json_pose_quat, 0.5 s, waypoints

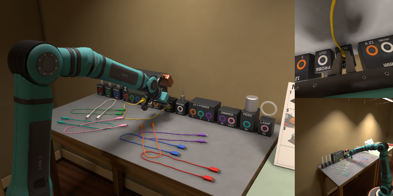R 800 271 46, 66 24 -71, -34 94 0, 10. Camera 23 -783 561, 50 80 -34, 84 -54 -3
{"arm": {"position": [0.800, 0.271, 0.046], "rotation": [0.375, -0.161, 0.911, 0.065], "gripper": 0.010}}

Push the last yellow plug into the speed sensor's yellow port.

{"arm": {"position": [0.813, 0.276, 0.046], "rotation": [0.379, -0.161, 0.909, 0.066], "gripper": 0.000}}
